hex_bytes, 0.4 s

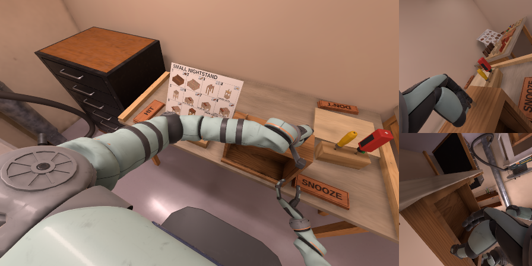R 342 619 211, 42 -29 86, -90 -2 43, 42, tips 13 12 105, 17 67 106, 3 67 106. L 328 448 294, 35 93 11, -77 35 -53, 0, tips 18 -37 67, 14 -43 105, 5 -37 62. Base. Head 27 50. Camera 1441, -2 79 61, 100 2 0

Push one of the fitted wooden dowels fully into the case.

8087FD8068008008007928008008008008008008008008008127AC736800800800FFF80080080080280C801800800800800800800800800
